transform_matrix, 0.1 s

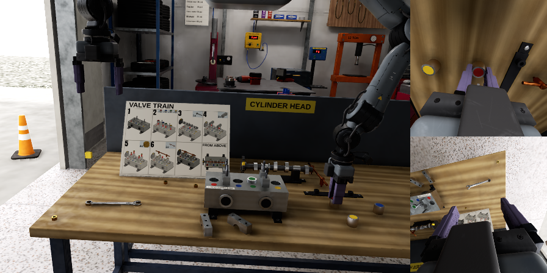R 294 -397 369, 0 0 -100, 0 -100 0, 94. L 185 321 35, 0 0 -100, -100 0 0, 29. Base. Camera 1118 -81 495, -96 -3 -28, -5 100 4
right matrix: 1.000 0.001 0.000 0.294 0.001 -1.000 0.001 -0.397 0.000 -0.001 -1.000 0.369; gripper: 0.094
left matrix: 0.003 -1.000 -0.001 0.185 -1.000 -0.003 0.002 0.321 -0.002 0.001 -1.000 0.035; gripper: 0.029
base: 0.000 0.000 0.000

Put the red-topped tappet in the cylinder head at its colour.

left matrix: 0.003 -1.000 0.000 0.186 -1.000 -0.003 0.003 0.312 -0.003 0.000 -1.000 0.053; gripper: 0.000
